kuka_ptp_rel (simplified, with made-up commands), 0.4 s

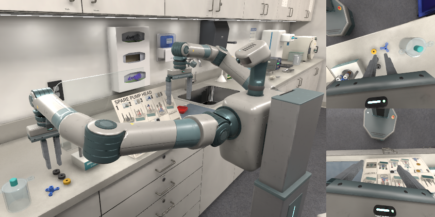R joints 116 6 -79 101 -62 98 -81, 435 80 235, 0 0 -100, 0 100 0, 128. L joints 9 100 -1 85 99 -98 -3, 422 731 108, 0 1 -100, -5 100 1, 27. Torso joints 636. Base. Camera -454 902 615, 73 -59 -34, -63 -78 0

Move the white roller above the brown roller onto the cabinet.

R: PTP_REL {A1 -0.04, A2 -0.08, A3 -0.06, A4 -0.02, A5 -0.06, A6 -0.04, A7 0.03}
L: PTP_REL {A1 -12.97, A2 9.87, A3 11.34, A4 4.64, A5 10.05, A6 4.01, A7 -15.38}
